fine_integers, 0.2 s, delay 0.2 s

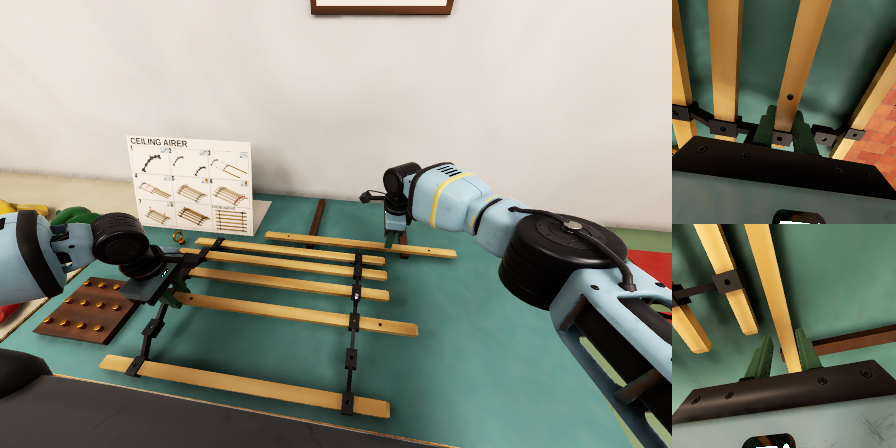R 642 -81 63, 0 1 -100, 100 -1 0, 32. L 381 415 67, 0 -2 -100, -100 0 0, 23. Base. Head 8 44. Camera 173 11 561, 71 10 -69, 14 -99 0
64233,-8058,6280,-22236,-22111,-62,3210,38119,41467,6667,22162,-22111,177,2310,0,0,0,1395,7669

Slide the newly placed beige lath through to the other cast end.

64242,-8052,6246,-22233,-22109,-53,3210,38083,41587,6569,22160,-22106,163,3809,-4,3,0,1425,7654
